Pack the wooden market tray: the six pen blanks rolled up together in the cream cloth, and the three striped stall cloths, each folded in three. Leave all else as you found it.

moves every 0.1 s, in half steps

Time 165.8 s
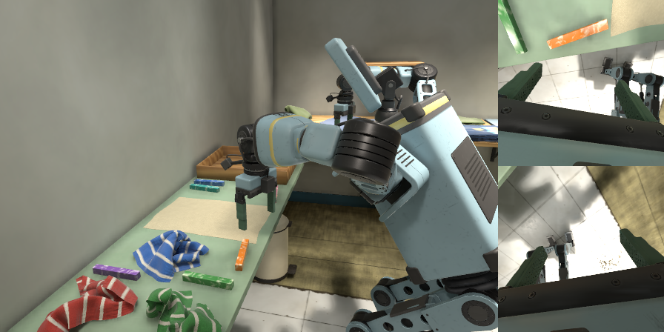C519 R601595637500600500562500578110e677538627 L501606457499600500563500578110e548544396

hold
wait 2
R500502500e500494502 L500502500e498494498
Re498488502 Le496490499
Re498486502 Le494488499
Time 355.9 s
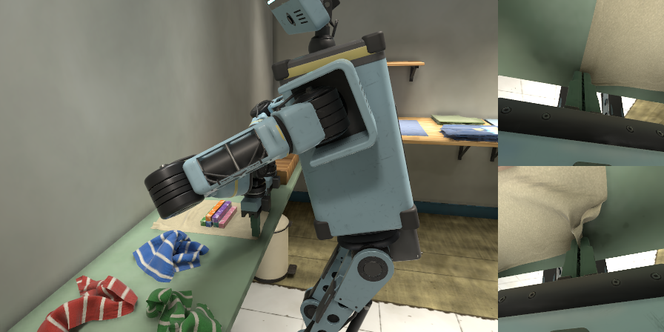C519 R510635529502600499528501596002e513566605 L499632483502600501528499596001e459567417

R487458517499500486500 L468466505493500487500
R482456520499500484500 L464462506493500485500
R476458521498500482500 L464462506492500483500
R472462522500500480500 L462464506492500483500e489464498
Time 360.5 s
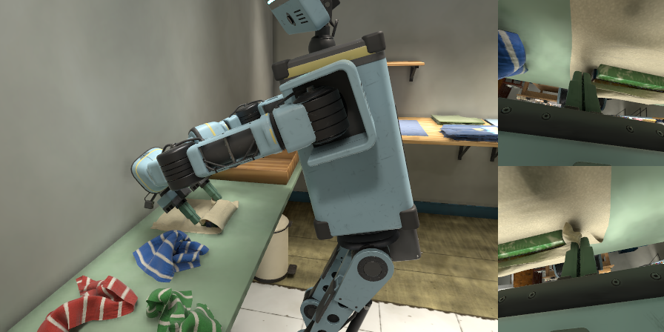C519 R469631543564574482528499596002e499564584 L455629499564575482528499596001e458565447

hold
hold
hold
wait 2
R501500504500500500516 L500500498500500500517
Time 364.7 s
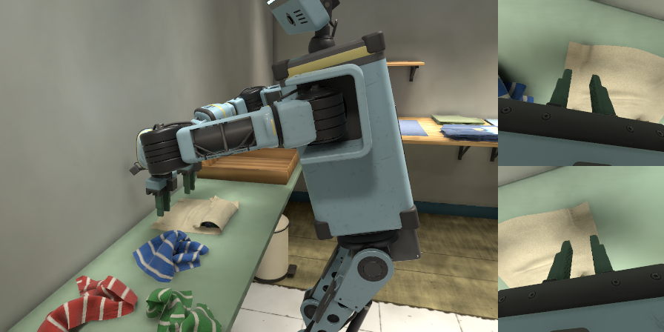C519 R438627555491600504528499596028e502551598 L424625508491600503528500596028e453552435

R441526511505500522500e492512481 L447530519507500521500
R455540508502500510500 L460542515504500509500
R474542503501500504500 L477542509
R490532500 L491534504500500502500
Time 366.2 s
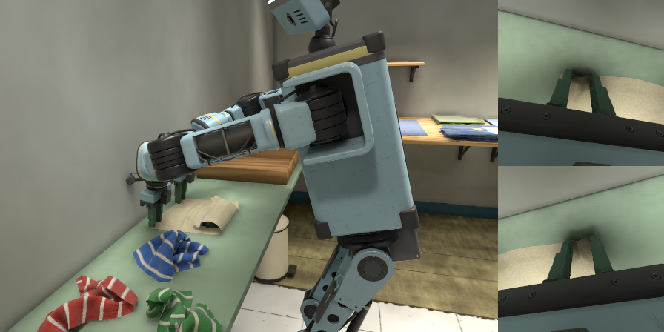C519 R430636556484599505528499596028e500557592 L417635511483598505528500596028e455557440

R498504500 L500506502
R500506500 L500506500
R500508500
L500508500
hold
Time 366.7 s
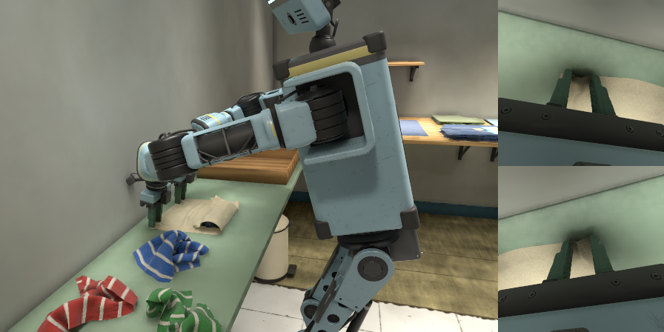C519 R430636556484599506528499596028e500557592 L417635511483598505528500596028e455558441

hold
R500506500500500500490 L500506502500500500490
R499506496500500500490 L501506506500500500490
R496506493498500500490 L502506508500500500490
R496506493498502500491 L501504506500500500491
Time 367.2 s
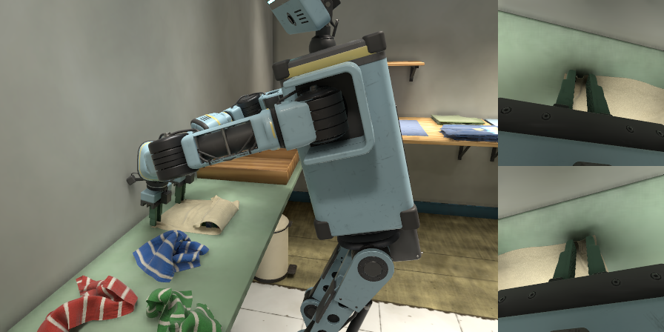C519 R430636556484598506528499596017e500557591 L417635512483598505528500596015e455558441

R498506492500502500492 L502504508500500500492
R499506494500500500495 L502504508500500500495
R499506494 L501506506
hold
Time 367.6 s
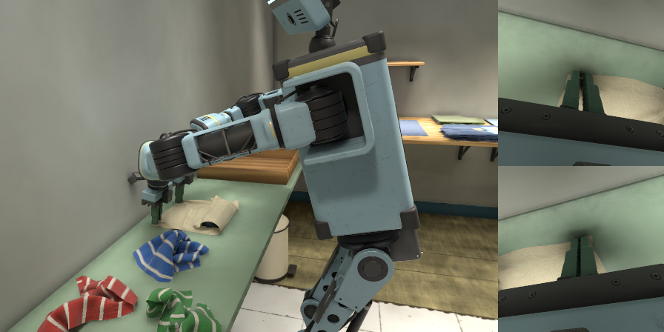C519 R429636554483598506529499596003e499557590 L417635513483598505528500596007e455558443

L500504502
hold
L500506500
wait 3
R507492496 L506490499
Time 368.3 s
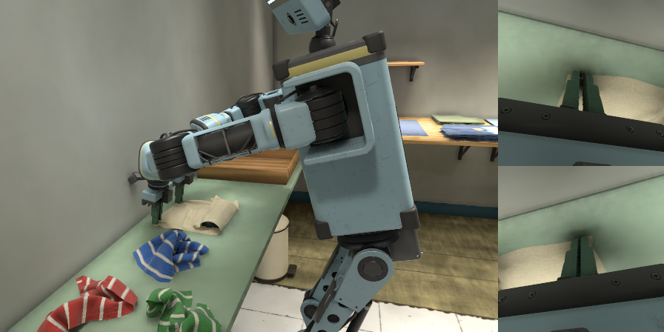C519 R429636554483598506529499596002e499557590 L418635513483598505528500596007e455558443

R517476494 L511474496
R523456491 L517454494
R530448489500498500500 L527446492
R536448488500498502500 L533446491500500502500
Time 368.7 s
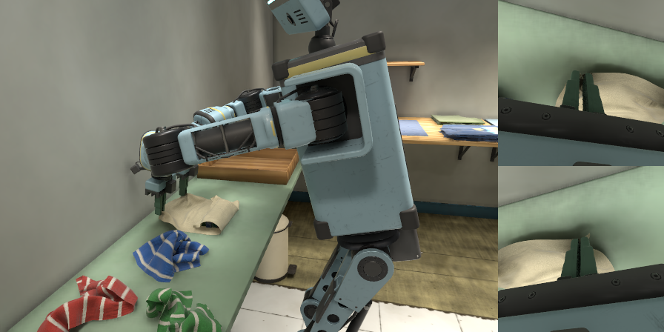C519 R435627552483598505528500596002e501553595 L422625512482598506528500596007e453554438

R539450490501500504500 L539450490501500504500
R543452489501500506500e515468532 L542452487501500506500e493468469
R545454488502500508500 L544456487502500508500
R548462488502500508500 L548462486502500508500
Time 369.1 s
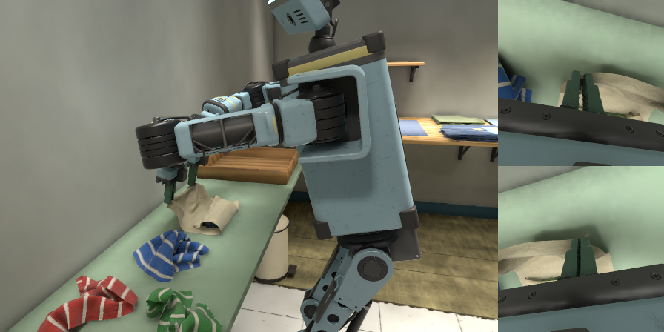C519 R444616549477597507528500596002e504546603 L432615509477597507528500596007e452547431

R552470485502500510500 L550468485504500509500
R554472486504500511500 L552474483504498511500
R556478484504500511500 L556478484502500512500
R558486484504500511500e509492512 L558486484502500512500e499490488
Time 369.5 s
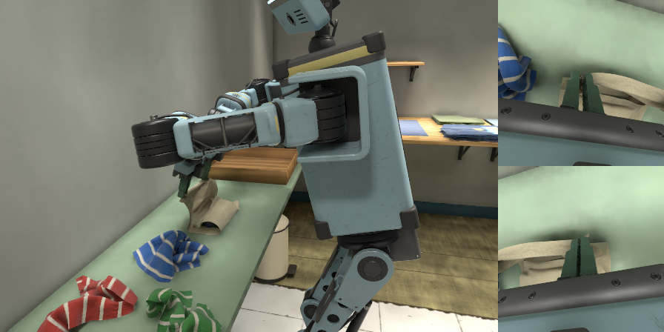C519 R457610545468594509528500596002e508544607 L444609506468594510528500596007e452545425

R558494486502500512500e508496509 L558492484502500512500
R558500484503500514500 L558500484503500514500
R558506484505500513500 L558506484505500513500
R558516484505500515500 L558516484505500515500
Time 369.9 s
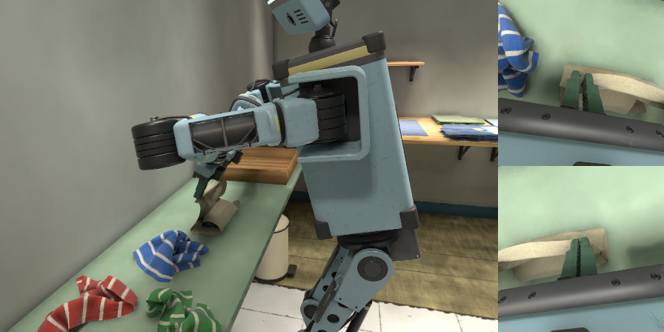C519 R470611542458590512528500596002e509545609 L457609502458590513528499596007e452546424

R556522484503500516500 L554522484503500516500
R550532485503502516500 L550532485503500516500
R543540489505502515500e492538479 L544538487505500515500e507536521
R536546488505500513500 L538546488505500513500e507540523
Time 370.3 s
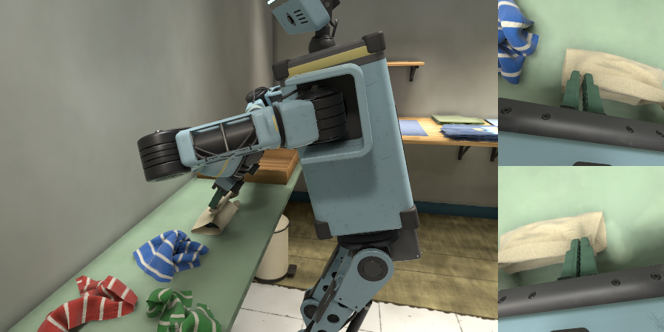C519 R480618539448584515528500596002e509553606 L467616499448584516528499596007e453553427

R530546489503500514500 L531548491503500514500e511544522
R523542495502500512500 L523542495502500512500e512540518
R514530497504500507500 L514528497502500508500e509524512
R506518499503500503500 L505516497501500504500
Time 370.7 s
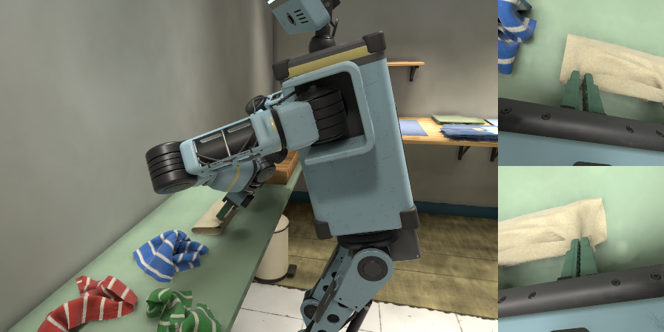C519 R485626537442579517528500596002e508561602 L472624497441579517528500596007e455561431

L502506498
R500500500
hold
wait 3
R502504500 L502502500
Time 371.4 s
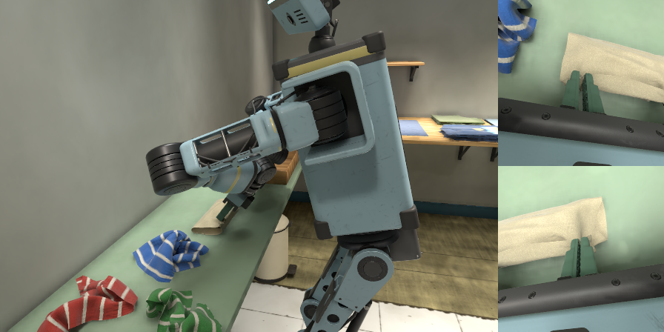C519 R485626537441579517528500596002e508562602 L472625497441579517528500596007e456562431

R506506499 L504506499
R509508496 L508510498
R509510496 L510510498
R510512498 L512512498
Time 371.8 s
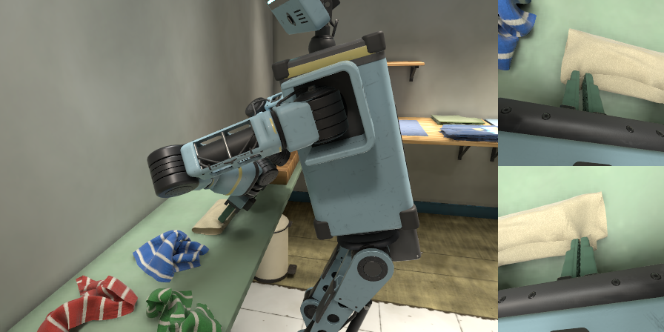C519 R486628537441579517528500596002e509564601 L473626497441579517528500596007e456563432

R510514498 L510514498
R508514498 L508514498
R506514499 L506514499
R506516499 L505514497
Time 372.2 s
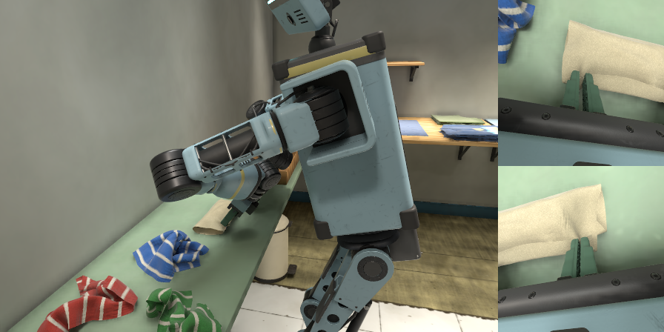C519 R488631536441579517528500596002e509566600 L475630497441579517528500596007e457566432

R506516499 L505514497
R503512497 L504512499
R503508497 L504508499
R502504500 L502504500
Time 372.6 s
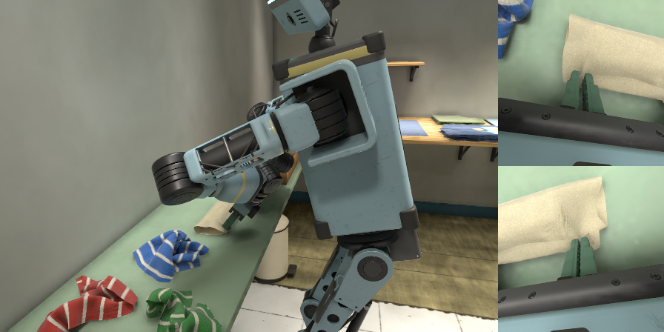C519 R489634536441579517528500596002e510568599 L476632496441579517528500596007e458568432

hold
hold
hold
hold
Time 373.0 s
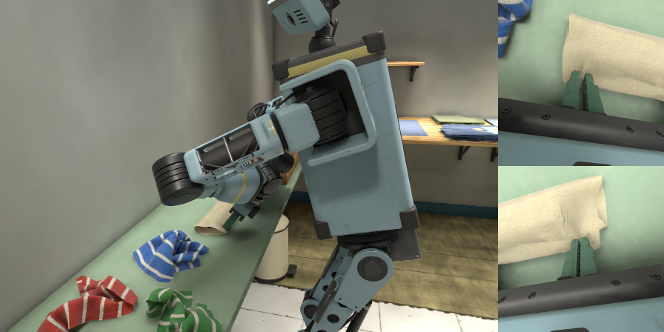C519 R489634536441579517528500596002e510568599 L476632496441579517528500596007e458568432

R501500504500500500518 L499500496500500500517
R501500506 L499500494e498494498
R503500505 L499500494
R503500505 L499500494
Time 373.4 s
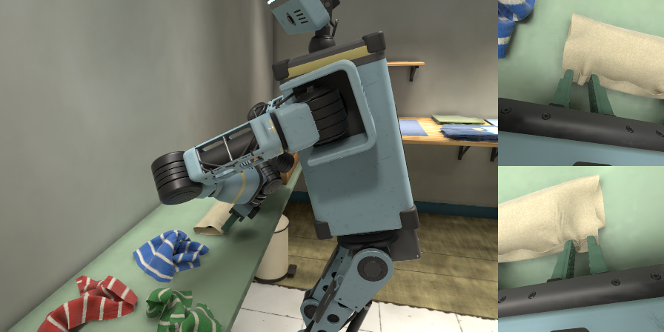C519 R489634537441579517528500596020e511568600 L476632495441579517528500596024e458567432

R503500505 L499500494
R501500504e498494502 L499500496
R500500502e496494501 L499500496
L500500498
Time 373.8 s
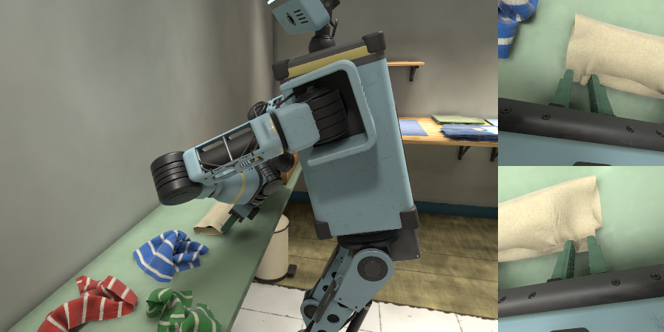C519 R490634538441579517528500596020e511567601 L476632494441579517528500596024e458567431

hold
hold
R508496500496500493500 L507496496498500492500
R518492500495500485500 L516492490495500485500
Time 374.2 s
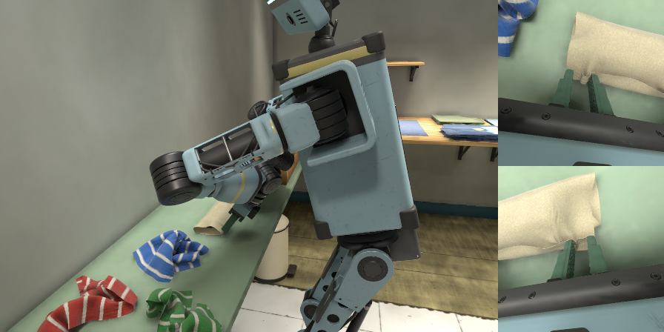C519 R491633538444582516528500596020e511567602 L477632493444582516528500596024e457567430

R527488500495500478500 L521488485493500477500
R529484504494500473500 L523484481492500473500e493476475
R526478507491500469500 L518478478491500469500e491468469
R522474510491500469500 L513476477491500469500e492466463
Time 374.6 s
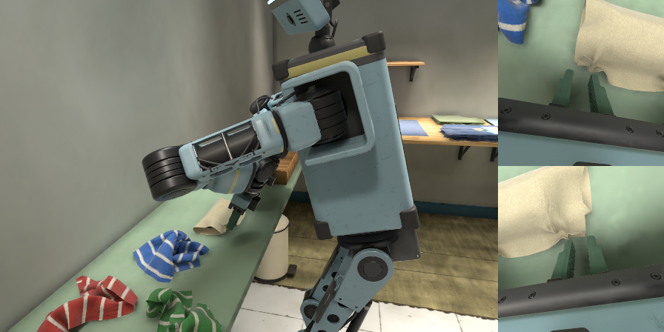C519 R497629539463592511528500596020e513562607 L481627489463592511528500596024e456562425

R521474510491500469500 L511474475489500470500
R519474510491498469500e512458528 L510474478490500471500
R516480509493500475500e510466520 L506478482493500477500
R509486506495500485500 L506486489496500482500
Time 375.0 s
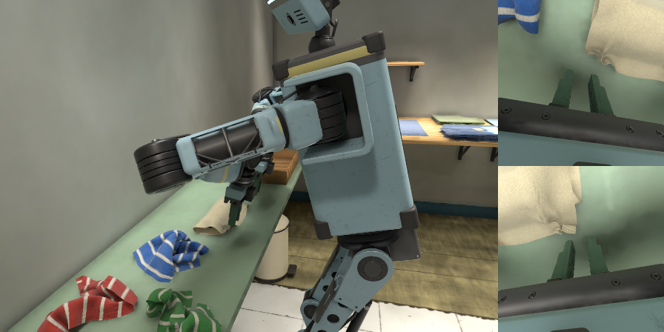C519 R501624541482598505528500596020e515554613 L483622485481598506528500596024e455555417

R505492503498500492500 L503492495
L500498498
hold
hold
R495498495500492498540 L492494493500500498500
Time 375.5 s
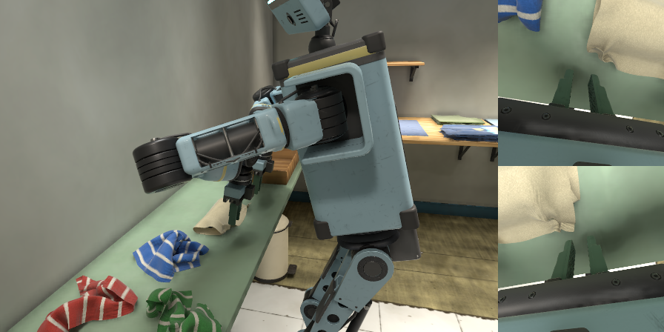C519 R501623541484599505528500596020e516553613 L483622484484599505528499596024e455554415

R490498490499482496540 L487488486499500496500
R485496487501474494540 L480482482497500495500
R481494486502468491540 L475480477496500493500
R480492484500466492540 L472478475498500490500
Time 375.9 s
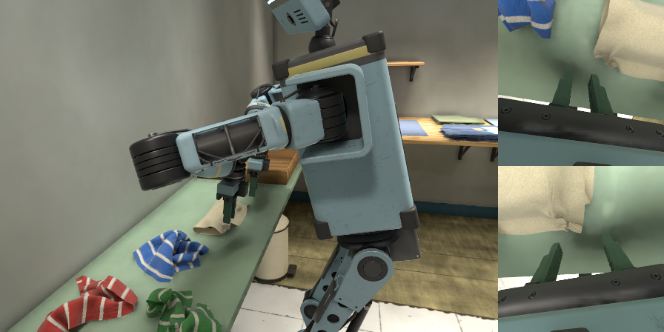C519 R498622538488599503510499600067e513550611 L479618481488599504528500596024e456550409

R480494482500464492540 L472478473498500490500
R480494482500464492529e478478482 L472476475496500493500
R480494482500466492500 L472476475496500493500
R480492484502466491500 L472476475498500492500
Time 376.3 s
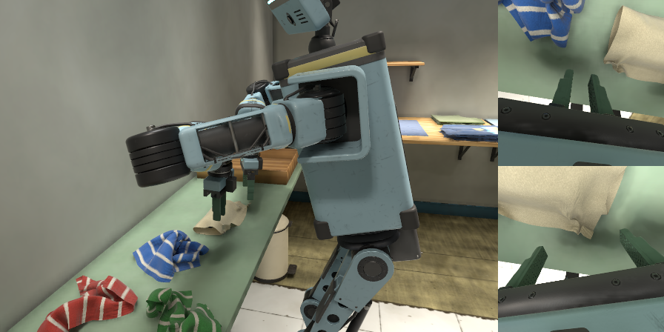C519 R493621534494600500483499598110e509546608 L473613475494600502528500596024e458545400

R480494484502466491500 L474478473498500492500
R478494484500466492500 L472480473496500493500
R478496484501464494500 L468484476496500493500
R476498485500464498500 L466488476e511482477
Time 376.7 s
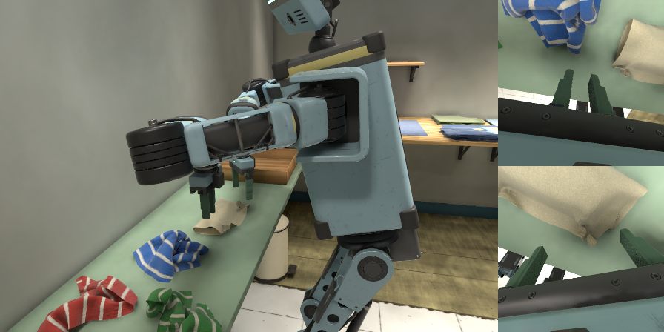C519 R489620531500600500457500590110e504544603 L467608469500600500528500596024e461541393

R474500483500466500500 L464492477
R475498481500464500500 L462496475
R475500481500464500500 L462496477
R476500483500466500500 L462494477
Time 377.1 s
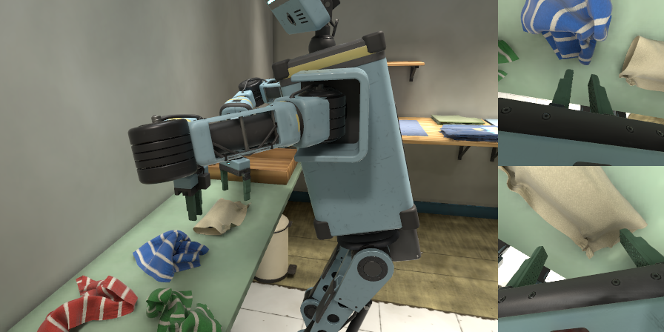C519 R483619527501600500434500575110e501543598 L458607464501600500528500596024e464539388

R476500483500464500500e485490477 L462494477
R474500483500464502500e485490477 L460496476
R475500481500464502500e485494477 L460496476
R475500481500466500500e487496478 L462496475
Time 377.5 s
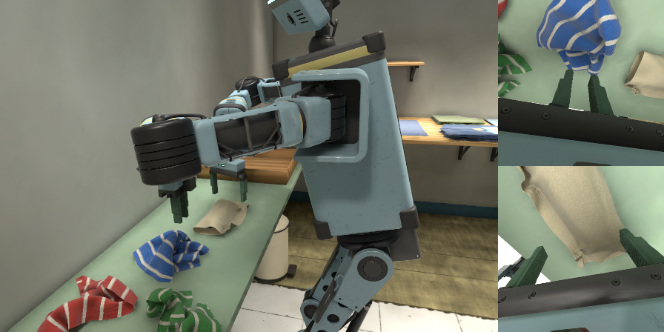C519 R478620523500600501416500554110e498542593 L450606459501600500528500596024e466538384

R474500483500466500500 L462494477
R476506485500466500500 L462494477
R483516485500470500500 L462496477
R488524490500482500500 L470496482
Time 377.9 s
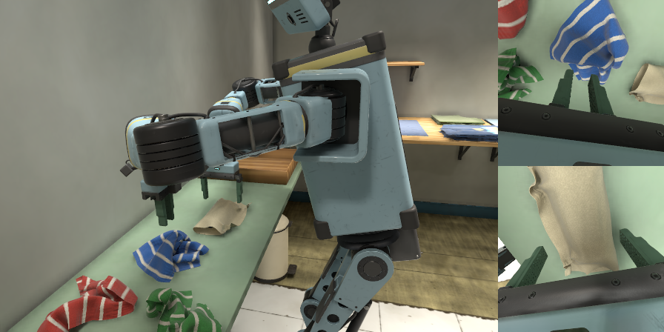C519 R472621519500600501405500531110e495542588 L441605453501600500528500596024e468537382

R495530497 L481498488
R500520500 L491498494
R500506500
L500500500
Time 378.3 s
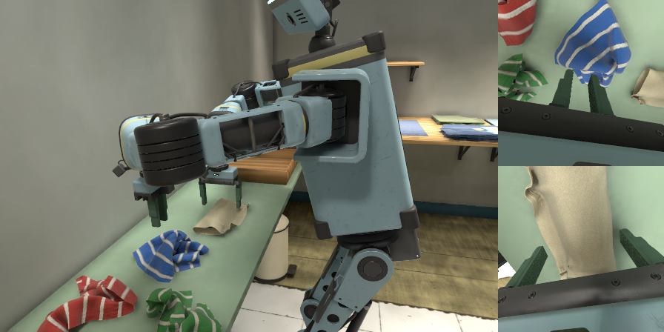C519 R472625519501600501404500529110e495545587 L439604452501600500528500596024e468537382

hold
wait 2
R500504500
R500508500
R500510500
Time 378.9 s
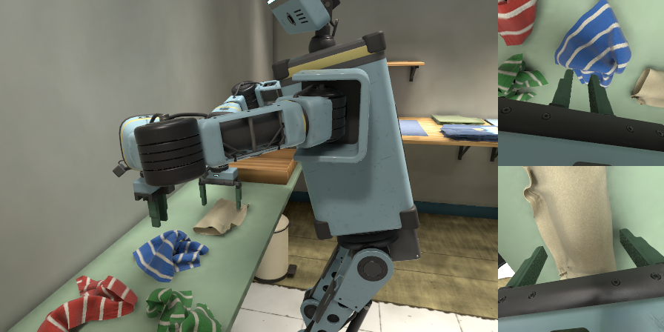C519 R472626519500600501404500529110e495545587 L439604452500600500528500596024e468537382

R500510500
R502512500
R500512500
R500510500
